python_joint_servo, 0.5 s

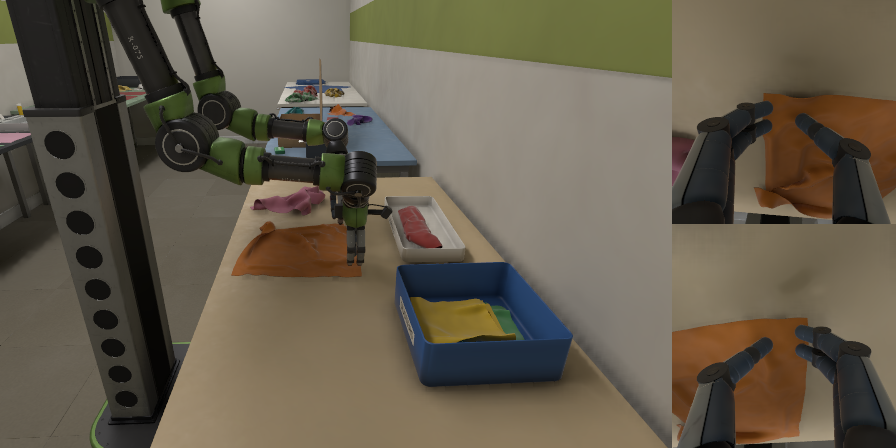R joints 3 11 74 40 -88 85, 527 -171 41, 0 0 -100, 0 -100 0, 24, tips 0 -21 145, 12 20 147, -12 20 147. L joints -10 7 79 40 -76 100, 506 76 40, 0 0 -100, 11 -99 0, 24, tips 0 21 146, 12 -20 147, -12 -20 147. Torso joints 732. Base. Camera 438 -1074 524, 5 91 -40, 100 -5 0
right.servo_j([0.045, 0.190, 1.292, 0.698, -1.532, 1.476])
right.gripper.move(0.024)
right.move_thumb(0.000, -0.021, 0.145)
right.move_index(0.012, 0.020, 0.147)
right.move_middle(-0.012, 0.020, 0.147)
left.servo_j([-0.174, 0.126, 1.370, 0.692, -1.335, 1.739])
left.gripper.move(0.024)
left.move_thumb(0.000, 0.021, 0.146)
left.move_index(0.012, -0.020, 0.147)
left.move_middle(-0.012, -0.020, 0.147)
torso.move(0.732)
base.move(0.000, 0.000, 0.000)

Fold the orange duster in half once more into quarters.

right.servo_j([0.046, 0.192, 1.276, 0.698, -1.521, 1.466])
right.move_thumb(0.000, -0.021, 0.146)
left.servo_j([-0.174, 0.125, 1.358, 0.695, -1.321, 1.729])
